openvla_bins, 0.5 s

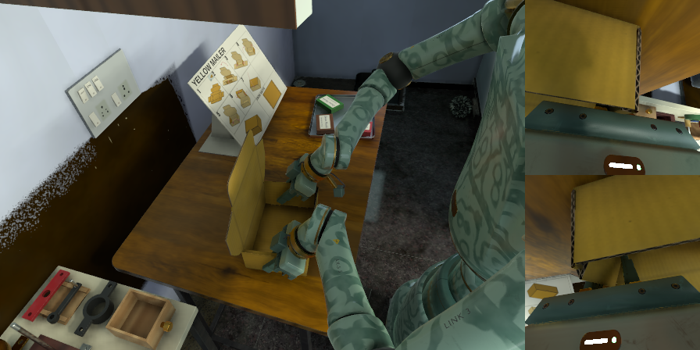R 56 52 929, -52 50 69, -21 71 -67, 29. L 16 207 799, -51 51 69, -22 70 -68, 9. Base. Camera 730, -13 -71 -70

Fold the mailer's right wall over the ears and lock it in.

128 126 127 127 127 128 0 128 128 128 128 128 128 0 128 128 128
